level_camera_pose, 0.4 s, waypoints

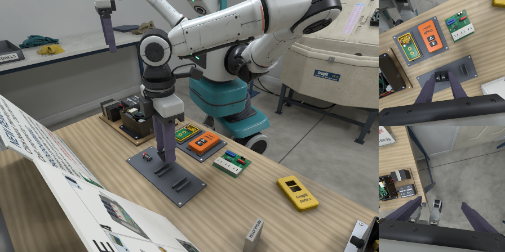R -320 216 928, 0 100 0, -40 0 92, 128. L -69 368 443, -1 100 0, 50 0 -87, 41. Base. Camera 1319, -1 55 83, 100 2 0
R420554482500600500460500592128 L483592361499600500550500413041 B500500500

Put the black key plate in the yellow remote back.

L488592375500600500491500400038
